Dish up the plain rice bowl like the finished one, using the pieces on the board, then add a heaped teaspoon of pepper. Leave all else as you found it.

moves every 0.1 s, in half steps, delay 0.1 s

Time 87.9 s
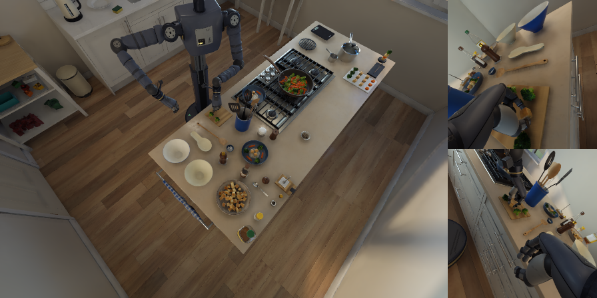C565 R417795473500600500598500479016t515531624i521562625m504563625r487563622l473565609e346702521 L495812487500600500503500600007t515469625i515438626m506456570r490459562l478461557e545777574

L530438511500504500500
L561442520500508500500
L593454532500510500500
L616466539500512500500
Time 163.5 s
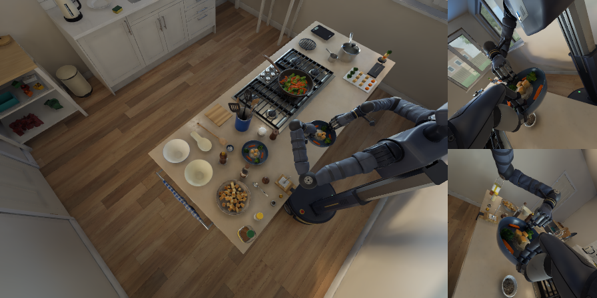C565 R692768407477597493407476471000t513540624i519553626m503554626r486559621l472549609e797747448 L646768395524597506406524477000t515457623i524443625m507444625r490457556l478458551e623740314

R451576456502506500500 L447574465500506500500
R451576456502506500500 L447574465500506502500
R451578456500506500500 L446574467500506502500
R450578458500506500500 L448576467500506502500
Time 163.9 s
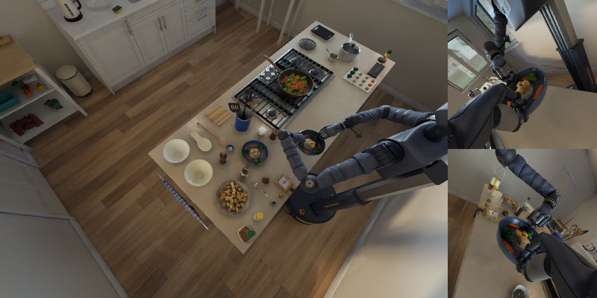C565 R681785398477597494406476475000t513540624i519553626m503554626r486559621l472549609e787758438 L634785387524597505405525482000t515457623i524443625m507444625r490457556l478458551e625742311

R454578460500506500500 L451576470500506502500
R461576464500506500500 L457574474500506502500
R473574473 L470572481
R485570484 L482566488
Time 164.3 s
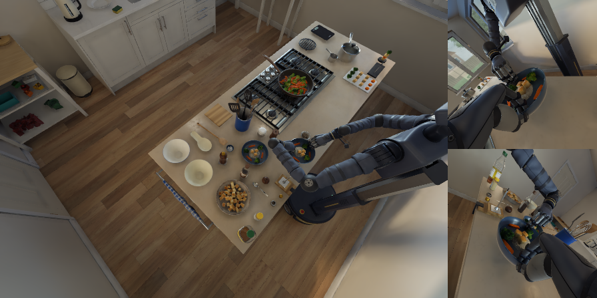C565 R672802391477597494405476478000t513540624i519553626m503554626r486559621l472549609e781766427 L625803381524597504404525485000t515457623i524443625m507444625r490457556l478458551e627747314

R495560495t503522490r500499500 L493556494
R502548499e503508488 L500546500
R504534501e503504495 L502532500
R502524500e503504495 L500522500
